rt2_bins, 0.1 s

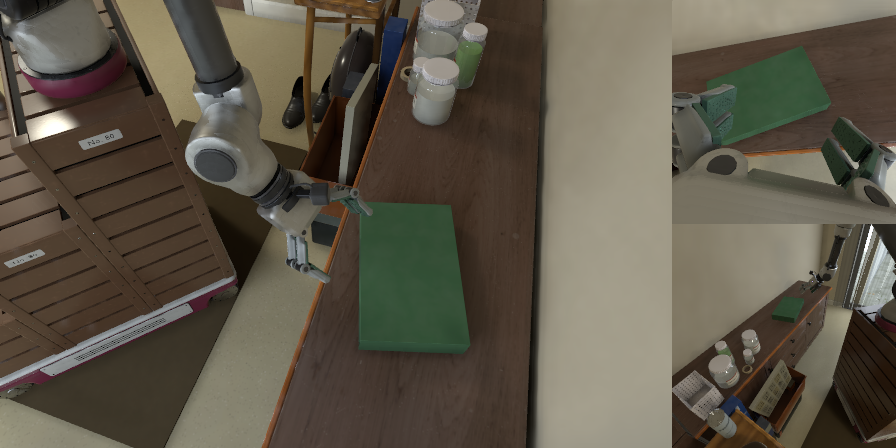R 539 -641 797, 50 -43 -75, -84 -44 -31, 112. Camera 353 -948 1386, 28 49 -83, 88 -48 1

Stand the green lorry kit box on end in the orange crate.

0 141 123 123 121 128 139 0
